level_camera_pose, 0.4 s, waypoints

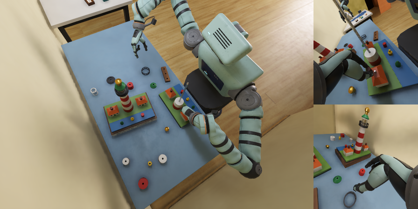R -56 618 577, 33 90 -29, -66 0 -75, 40, tips 13 3 105, 13 75 106, 5 37 62. L 197 713 255, 17 97 18, 73 0 -69, 3, tips 13 -28 105, 13 -48 106, 5 -38 53. Base. Camera 819, 4 92 39, 100 -5 0
R486655394533590471434500425040t500500500i500500500m500500500 L549678314517597518573500431003t500500500i500500500m500500500 B500500500

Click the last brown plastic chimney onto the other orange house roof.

L551680316518596520573501431000t501489496i502512495
